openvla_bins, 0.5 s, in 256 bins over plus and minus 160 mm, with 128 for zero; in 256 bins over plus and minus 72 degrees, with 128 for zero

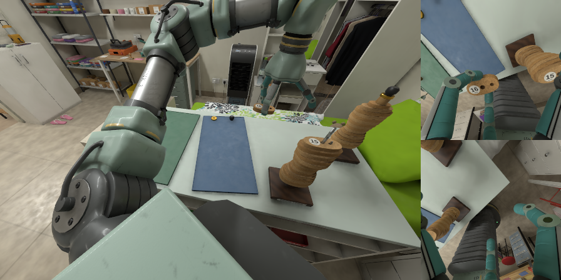R 563 34 234, 0 70 71, 4 71 -70, 131, tips 0 -112 126, 47 27 146, -47 27 146. L 186 -103 431, -2 70 72, 99 11 -8, 96, tips 0 112 126, 22 -13 148, -25 -19 148. Base. Head 43 45. Camera 541, 0 -70 -71

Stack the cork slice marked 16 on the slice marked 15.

129 128 128 128 128 128 235 128 128 128 128 128 128 128 128 128 211 150 62 128 133 133 146 128 128 128 128 128 128 128 128 128 128 128 128 128 128
